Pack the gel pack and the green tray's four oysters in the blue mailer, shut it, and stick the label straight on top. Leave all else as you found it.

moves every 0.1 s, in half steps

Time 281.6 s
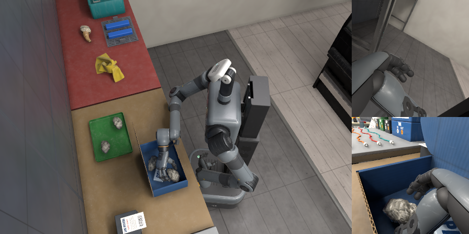C556 R484874408544582462448489415066t517504624i527586625m506586625r487541562e493857534 L549953469566546559570490430065t517494624i527413625m506413624r487460567e586867393

Rt500502500r500499505
R498496500
R497476506
R492454517500504500500
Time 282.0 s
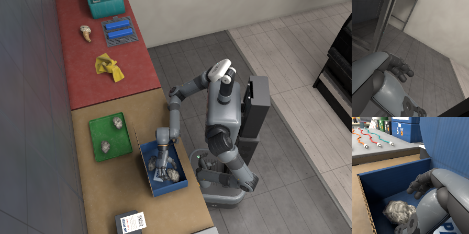C556 R484870409544582462448489416065t517506624i527587625m506587624r487540566e493857534 L549953469566546559570490430065t517494624i527413625m506413624r487460567e586867393

R479442541500508500500
R470440564500510500500
R462446582500514500500
R457458588500516500500
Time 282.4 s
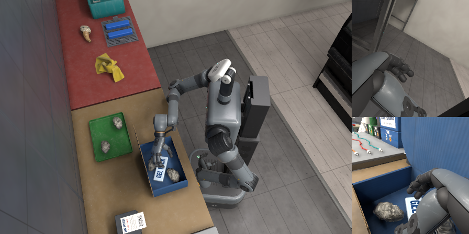C556 R476858423540582458439489421065t517506624i527587625m506587624r487540566e492854544 L549953469566546559570490430065t517494624i527413625m506413624r487460567e586867393

R456468593500516500500
R454472595500516498500
R454476595500516498500
R454480597500518500500
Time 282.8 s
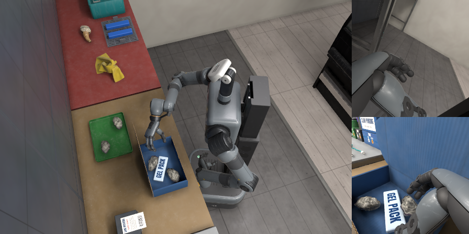C556 R466852444534581452430489430065t517506624i527587625m506587624r487540566e497852560 L549953469566546559570490430065t517494624i527413625m506413624r487460567e586867393

R454486597500518500500
R454490597500520500500
R452494595500522500500
R449498591500522500500
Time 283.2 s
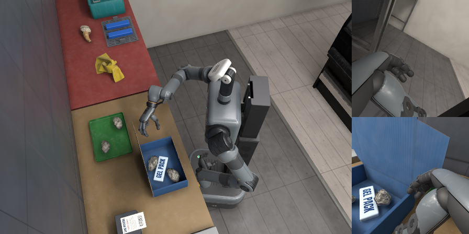C556 R455850465526581447419488442065t517506624i527587625m506587624r487540566e507850574 L549953469566546559570490430065t517494624i527413625m506413624r487460567e586867393

R436502581500522500500
R422506565500522500500
R406510537500520500500
R399512511502518500500
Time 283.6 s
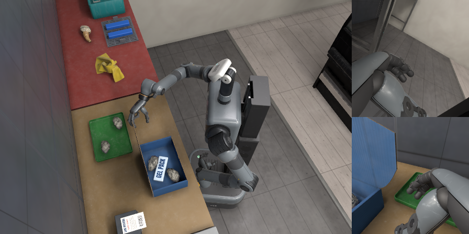C556 R437852477517581444411488456065t517506624i527587625m506587624r487540566e509849578 L549953469566546559570490430065t517494624i527413625m506413624r487460567e586867393

R396514493502516500500
R397514481502516500500
R396514475500516500500
R397516469500514500500
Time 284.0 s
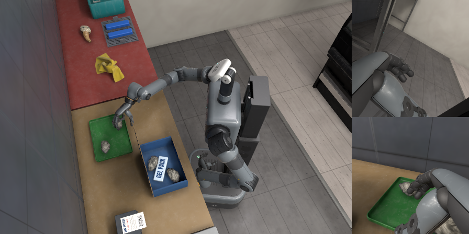C556 R413855473512581442407490466065t517506624i527587625m506587624r487540566e498847568 L549953469566546559570490430065t517494624i527413625m506413624r487460567e586867393

R400516463500514500500
R402516460502514502500
R410520457502514502500
R420524456500514502500
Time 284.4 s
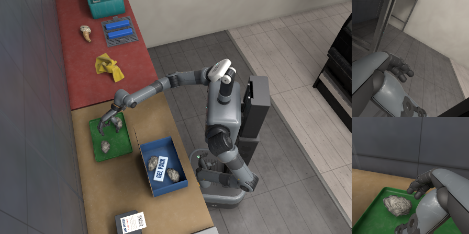C556 R392859465507581442404490475065t517506624i527587625m506587624r487540566e487842552 L549953469566546559570490430065t517494624i527413625m506413624r487460567e586867393

R442526459500510502500
R465524466500506502500
R485514482
R497506494
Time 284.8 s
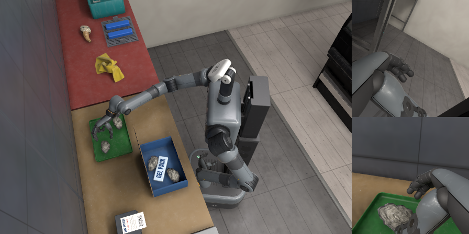C556 R385863460504581442403490478065t517506624i527587625m506587624r487540566e483840541 L549953469566546559570490430065t517494624i527413625m506413624r487460567e586867393

hold
hold
R502516486500494500500t500495500i501506500m500506500
R502532471500488500500
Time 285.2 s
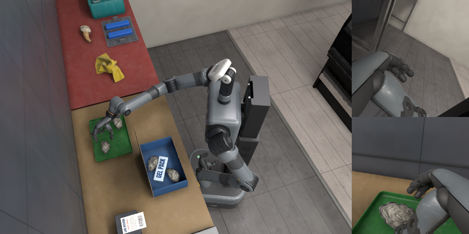C556 R386866458506581442404490476070t517504624i528590625m506591625r487540566e483840540 L549953469566546559570490430065t517494624i527413625m506413624r487460567e586867393

R504542467500488500500m500504500
R504542467500492500500t500498500
R505538473
R505530479
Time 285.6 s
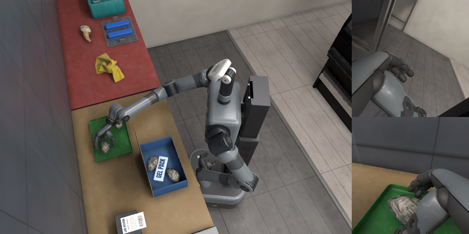C556 R387875451509581442405490471075t517501624i528593625m506593624r487540566e483841533 L549953469566546559570490430065t517494624i527413625m506413624r487460567e586867393

R503518490
hold
hold
Rr500500501
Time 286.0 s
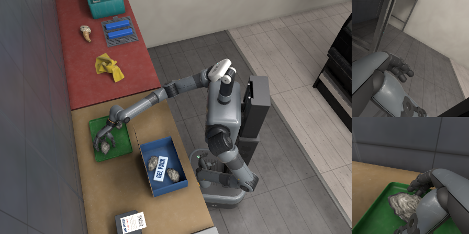C556 R387876451509581443405490471076t517500624i528593625m506593624r487540566e483841532 L549953469566546559570490430065t517494624i527413625m506413624r487460567e586867393

Rt500503500i500498500m500497500
Rt500505500i500495500m500495500
Rt500505500m500495500
Rt499505500i500495500m500495500
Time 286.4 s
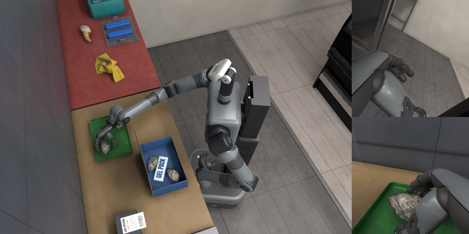C556 R387876451509581443405490471067t517505624i527588625m506588625r487540567e483841532 L549953469566546559570490430065t517494624i527413625m506413624r487460567e586867393

Rt499505500i500495500m500495500
Rt500505500i500495500m500495500
Rt500505500i500495500m500495500
Rt500504500i500495500m500495500
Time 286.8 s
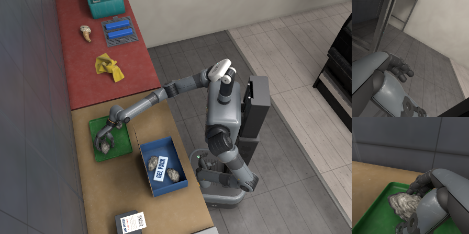C556 R387876451509581443405490471055t517510624i527582625m506582625r487540567e483841532 L549953469566546559570490430065t517494624i527413625m506413624r487460567e586867393

Rt500504500i500495500m500495500
Rt500504500i500495500m500495500
Rt500504500i500495500m500495500
Rt500499500i500499500m500495500
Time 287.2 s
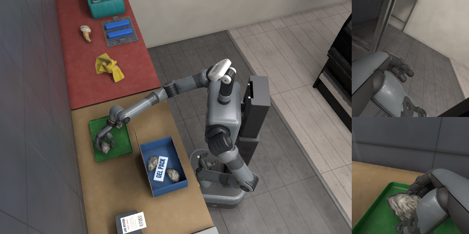C556 R387876451509581443405490471047t517513624i526577625m506575625r487541567e483841532 L549953469566546559570490430065t517494624i527413625m506413624r487460567e586867393

Rt500499500i500501500m500495500
Rm500495500
Rm500495500
Rt500506500i500497500m500498500r500500499
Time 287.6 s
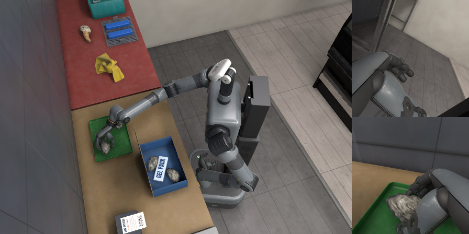C556 R387876451509581443405490471047t517511624i526578625m506571625r487540567e483841532 L549953469566546559570490430065t517494624i527413625m506413624r487460567e586867393

Rt501515498i499493499m500496498r500500497
Rt501522497i499490499m500492497
R502496500t501522496i499490498m500490496r500500497
R506476503500498500500t502522496i499488498m500488496r500500497e496490519
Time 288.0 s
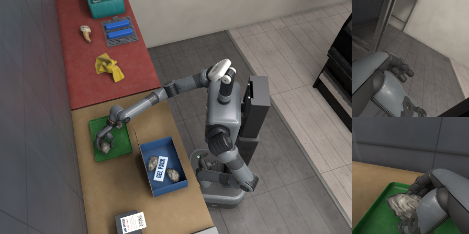C556 R387875450509581443405490471041t516516623i526576625m506571624r487541564e483842532 L549953469566546559570490430065t517494624i527413625m506413624r487460567e586867393

R514454512r500500497
R534438528502494502500r500500497
R556434541502490502500r500500497
R569440551500490500500
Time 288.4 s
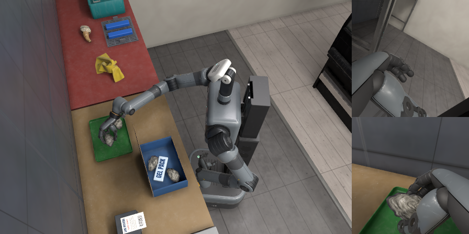C556 R396862457511582444407489466041t516516623i526576624m506571624r487541560e485841544 L549953469566546559570490430065t517494624i527413625m506413624r487460567e586867393

R576450557500488500500r500501497
R580454556500486500500
R584456554500486500500
R585460551502488500500r500501499
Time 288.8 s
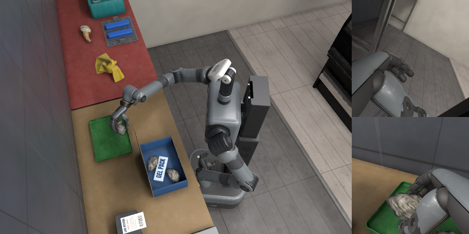C556 R414853469514582445410488458041t516516623i526576624m506571624r487542557e493844562 L549953469566546559570490430065t517494624i527413625m506413624r487460567e586867393

R589462549502488500500
R592464542500486500500
R595466532500486502500
R598474509502486502500e538494543
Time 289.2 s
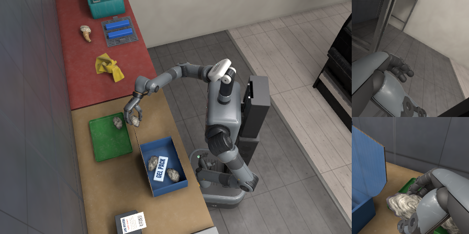C556 R435845478518583447414487451041t516516623i526576624m506571624r486543557e503845575 L549953469566546559570490430065t517494624i527413625m506413624r487460567e586867393

R599484485502484500500
R589494454502482500500
R575506430502484500500
R566514417502484500500
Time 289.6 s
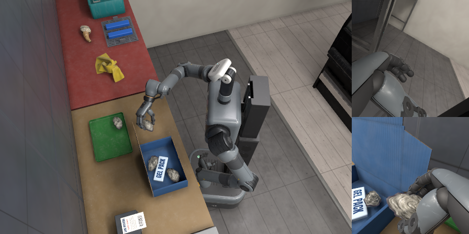C556 R453845466523584451420488441041t516516623i526576624m506571624r486543557e505845577 L549953469566546559570490430065t517494624i527413625m506413624r487460567e586866393

R559520412502486500500
R552524408502488500500
R548528407502488500500
R542530408502488500500
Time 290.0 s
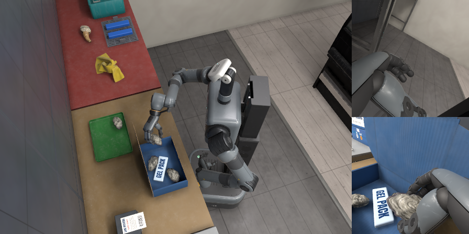C556 R465851446528585455427489433041t516516623i526576624m506571624r486543557e498849565 L549953469566546559570490430065t517494624i527413625m506413624r487460567e586866393

R540534406502488500500
R536540408502490500500
R535548415502492502500
R527554432502492502500t504521496
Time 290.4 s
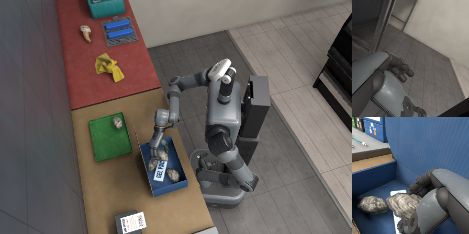C556 R473861427531586460432490427041t516516623i526576624m506571624r486543557e493852550 L549953469566546559570490430065t517494624i527413625m506413624r487460567e586866393

R520558451
R510552472500498500500
R505538489
R502522498
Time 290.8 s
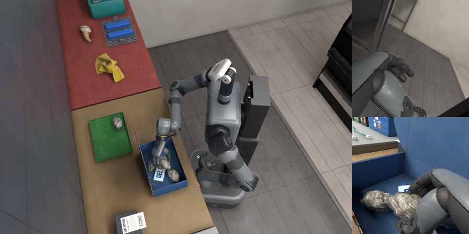C556 R475870421532586461434491426040t518516623i526576624m506571624r486543557e494856544 L549953469566546559570490430065t517494624i527413625m506413624r487460567e586866393

hold
Rt501521496
hold
Rt500516498i499492499m500491498
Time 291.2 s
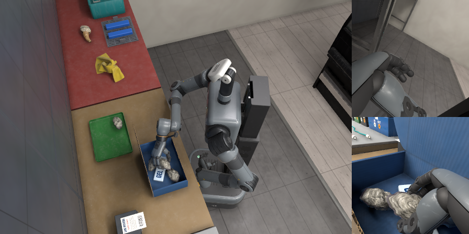C556 R475871421532586461434490426040t518516623i526576624m506571624r486543557e495857545 L549953469566546559570490430065t517494624i527413625m506413624r487460567e586866393

Rt500505500i500497500m500497500
Rt501500500i500501500m500501500
Rt501499500i500501500
Rt501499500i500502500m500502499
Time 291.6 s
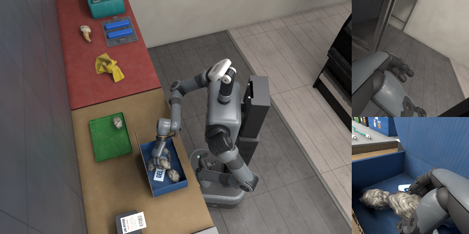C556 R475871421532586461434490426045t518514623i526577625m506573625r486543557e495857545 L549953469566546559570490430065t517494624i527413625m506413624r487460567e586866393

Rt500498500i500502500m500502500
Rt500495500i501505500m500507500r500499501
Rt499490500i501509500m500516500r500499505
Rt499493500r500499505
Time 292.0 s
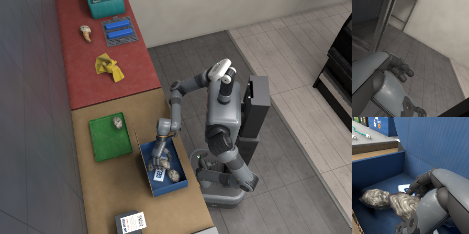C556 R475871421532586461434490426061t517507624i527584625m506584625r487541560e495857545 L549953469566546559570490430065t517494624i527413625m506413624r487460567e586866393

Rt499498500m500507500r500499506
Rr500499505
Rm500499500r500499504
R500496500m500499500
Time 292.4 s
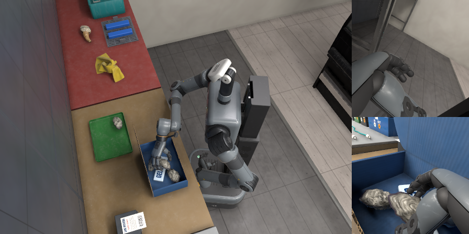C556 R475871421532586461434490426064t517506624i527587625m506588625r487540566e495857545 L549953469566546559570490430065t517494624i527413625m506413624r487460567e586866393

R499478504r500500501
R496456513
R489440536500504500500
R482438559500508500500
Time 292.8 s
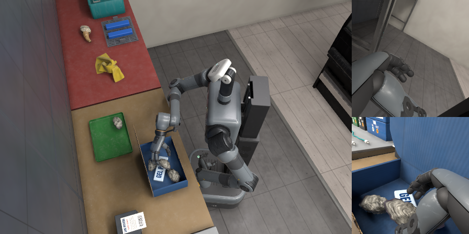C556 R474861427531586460432490427064t517507624i527587625m506587625r487540566e493854547 L549953469566546559570490430065t517494624i527413625m506413624r487460567e586866393

R478448576500510500500
R475460586500510498500
R470468591500510498500
R464474592500512500500
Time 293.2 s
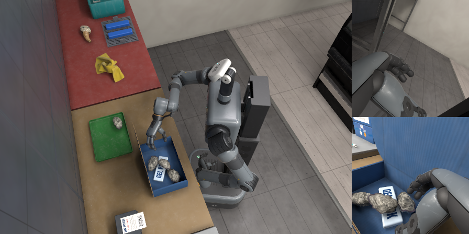C556 R467852446528586457426490433064t517507624i527587625m506587625r487540566e497851561 L549953469566546559570490430065t517494624i527413625m506413624r487460567e586866393

R457480590502512500500
R453484589502512500500
R449486585500514500500
R444490582500514500500
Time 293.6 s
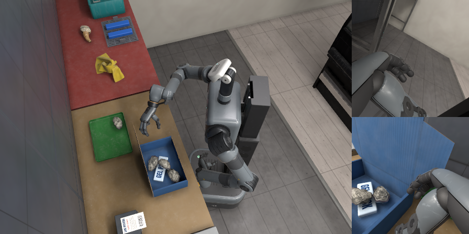C556 R456848465523586454420490441064t517507624i527587625m506587625r487540566e504847574 L549953469566546559570490430065t517494624i527413625m506413624r487460567e586866393

R439494577500514500500
R433498573500514500500
R426500568502512500500
R421502561502512500500
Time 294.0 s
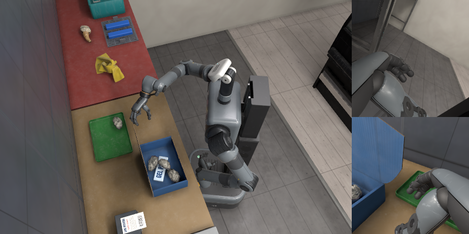C556 R441848481518586453414491450064t517507624i527587625m506587625r487540566e508844580 L549953469566546559570490430065t517494624i527413625m506413624r487460567e586866393

R414506552500512500500
R411510544500512500500
R410512540500512500500
R410516538500512500500e474486483
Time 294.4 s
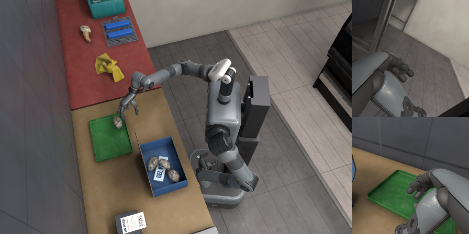C556 R421851491515586451410491457064t517507624i527587625m506587625r487540566e504842578 L549953469566546559570490430065t517494624i527413625m506413624r487460567e586866393

R410522536500510500500
R410526536500512502500
R415532529500512502500
R424536524500510502500
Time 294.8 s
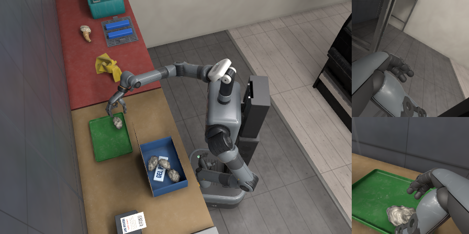C556 R401857498511586450407491464064t517507624i527587625m506587625r487540566e498840572 L549953469566546559570490430065t517494624i527413625m506413624r487460567e586866393

R449538511500508502500
R473534497
R491520495502502500500
R498506498
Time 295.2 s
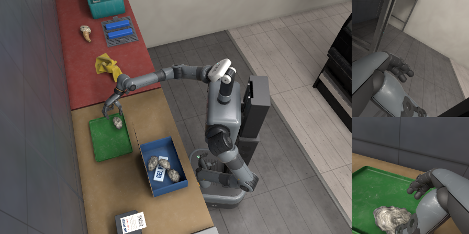C556 R396863499510586450406491467064t517507624i527587625m506587625r487540566e495841568 L549953469566546559570490430065t517494624i527413625m506413624r487460567e586866393

hold
hold
R503518490t500497500i500503500m500502500
R505536479t500494500i501506500m500506500
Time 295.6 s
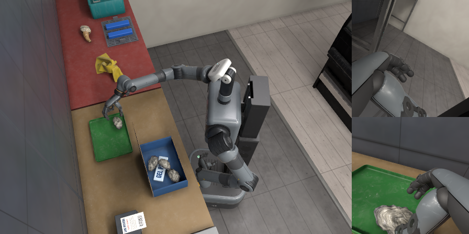C556 R396866497510586451406491467067t517505624i527589625m506588625r487540566e495841567 L549953469566546559570490430065t517494624i527413625m506413624r487460567e586866393

R505546473500498500500
R505546475
R505540477m500501500
R504532483
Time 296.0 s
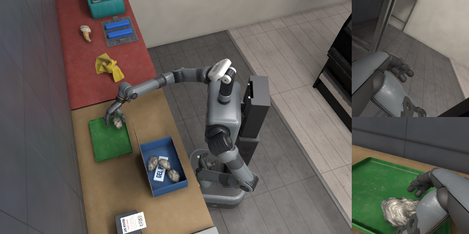C556 R397875492510586451406491466076t517501624i528593625m506593625r487540566e495846565 L549953469566546559570490430065t517494624i527413625m506413624r487460567e586866393

R501516490
R501506496
Rr500500501
hold
Ri500497500m500497500
Ri500495500m500495500
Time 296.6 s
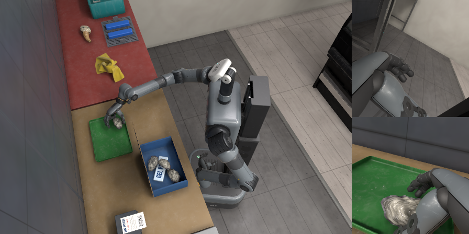C556 R397875491509587451406491466076t517500623i528592625m506592625r487540566e495846564 L549953469566546559570490430065t517494624i527413625m506413624r487460567e586866393

Ri499495500m500495500
Ri499495500m500495500
Ri499495500m500495500
Ri500495500m500495500
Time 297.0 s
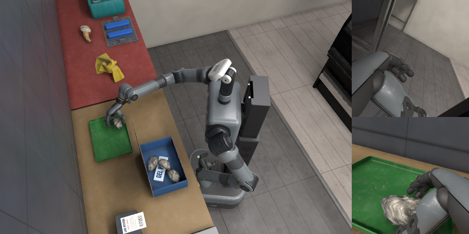C556 R397875491509587451406491466069t517500623i527585625m506586625r487540566e495846564 L549953469566546559570490430065t517494624i527413625m506413624r487460567e586866393

Ri500495500m500495500
Ri500495500m500495500
Ri500495500m500495500
Ri500495500m500495500
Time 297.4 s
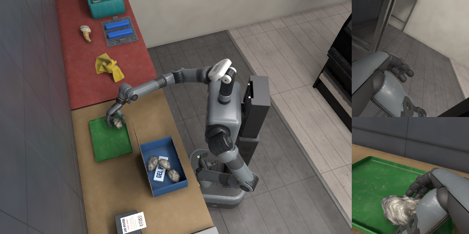C556 R397875491509587451406491466063t517500623i526579625m506580625r487540566e495846564 L549953469566546559570490430065t517494624i527413625m506413624r487460567e586866393

Ri500495500m500495500
Ri500495500m500495500
Ri500495500m500495500
Ri500495500m500495500
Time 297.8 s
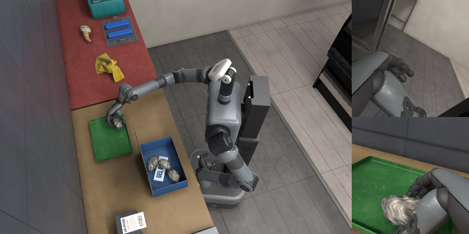C556 R397875491509587451406491466056t517500623i526573625m506573625r487540566e495846564 L549953469566546559570490430065t517494624i527413625m506413624r487460567e586866393

Ri500495500m500495500
Ri500495500m500495500
Ri500495500m500495500
Ri500495500m500495500
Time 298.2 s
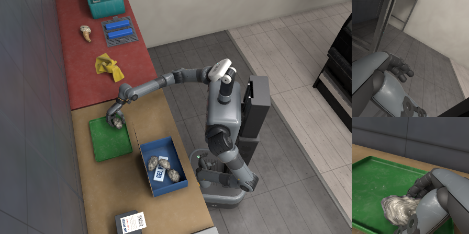C556 R397875491509587451406491466050t517500623i525567625m506567625r487540566e495846564 L549953469566546559570490430065t517494624i527413625m506413624r487460567e586866393

Ri500495500m500495500
Ri500495500m500494500
Ri500495500m500494500
Ri500499500m500494500
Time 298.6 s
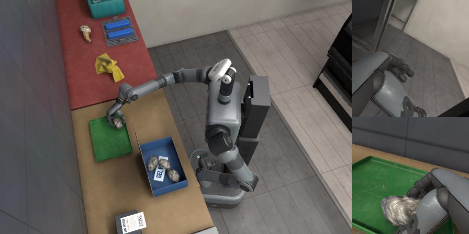C556 R397875491509587451406491466045t517499623i525562625m506561625r487540566e495846564 L549953469566546559570490430065t517494624i527413625m506413624r487460567e586866393

Rt500507501i500498499m500498499
Rt500517501i500494498m500496497r500500498
Rt501524500i499490497m500492495r500500497
Rt501524499m500491495
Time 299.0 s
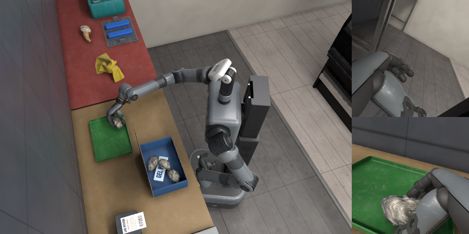C556 R397876491510587451406491466042t517502624i525560624m506560624r487541564e495846564 L549953469566546559570490430065t517494624i527413625m506413624r487460567e586866393

R500500500t500524499i499490497m500491496r500500497
R506482499498502500500r500500497
R514458496498504502500
R535438491500512502500t501523498i499488497m500487496r500500497
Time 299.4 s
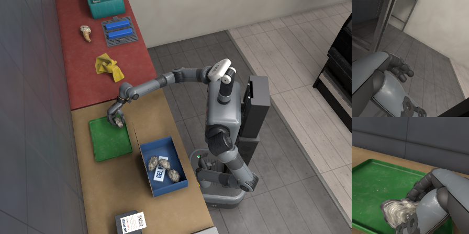C556 R399871491509586450406491467035t516506624i524557624m506559624r487541561e496846565 L549953469566546559570490430065t517494624i527413625m506413624r487460567e586866393

R556428484500520502500
R576436478500524502500t502523498m500486495r500501497
R587448472500524502500
R591460468500524502500
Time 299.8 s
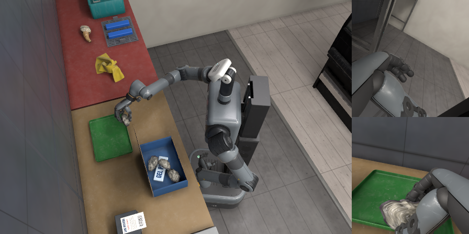C556 R414858486498586450402489484034t516505624i524556625m506557625r487541557e503849572 L549953469566546559570490430065t517494624i527413625m506413624r487460567e586866393

R594468463500522502500t502525497r500501499e523520509
R595476459502520500500
R593482457502518500500
R590486448500516500500
